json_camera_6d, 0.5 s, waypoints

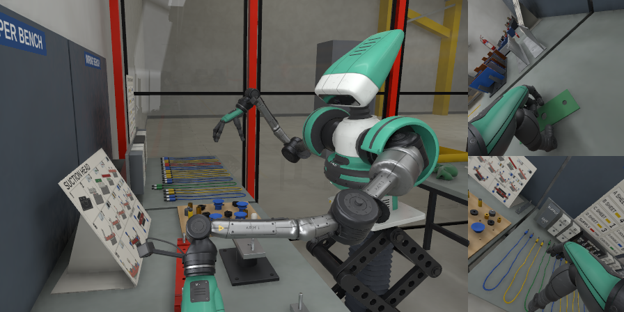R -19 -75 1535, 0 98 21, -98 4 -22, 96, tips 15 -12 123, 21 106 124, 4 106 125, -13 107 122, -28 104 102. L -73 359 629, -1 98 20, -14 -20 97, 26, tips 16 -19 107, 16 -76 108, 6 -44 66, -10 -41 60, -21 -40 54. Base. Camera 463, 1 -98 -20
{"right": {"position": [-0.019, -0.075, 1.535], "rotation": [0.219, 0.202, -0.954, -0.976, 0.042, -0.216], "gripper": 0.096, "thumb": [0.015, -0.012, 0.123], "index": [0.021, 0.106, 0.124], "middle": [0.004, 0.106, 0.125], "ring": [-0.013, 0.107, 0.122], "little": [-0.028, 0.104, 0.102]}, "left": {"position": [-0.073, 0.359, 0.629], "rotation": [-0.990, 0.020, -0.136, -0.137, -0.204, 0.969], "gripper": 0.026, "thumb": [0.016, -0.019, 0.107], "index": [0.016, -0.076, 0.108], "middle": [0.006, -0.044, 0.066], "ring": [-0.010, -0.041, 0.060], "little": [-0.021, -0.040, 0.054]}, "base": [0.000, 0.000, 0.000]}

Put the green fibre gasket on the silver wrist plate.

{"right": {"position": [-0.020, -0.075, 1.535], "rotation": [0.219, 0.202, -0.954, -0.976, 0.042, -0.215], "gripper": 0.096, "thumb": [0.015, -0.012, 0.123], "index": [0.021, 0.106, 0.124], "middle": [0.004, 0.106, 0.125], "ring": [-0.013, 0.107, 0.122], "little": [-0.028, 0.104, 0.102]}, "left": {"position": [-0.073, 0.352, 0.628], "rotation": [-0.990, 0.021, -0.136, -0.137, -0.205, 0.969], "gripper": 0.011, "thumb": [0.016, -0.027, 0.105], "index": [0.017, -0.068, 0.106], "middle": [0.006, -0.045, 0.064], "ring": [-0.010, -0.043, 0.057], "little": [-0.021, -0.041, 0.052]}, "base": [0.000, 0.000, 0.000]}
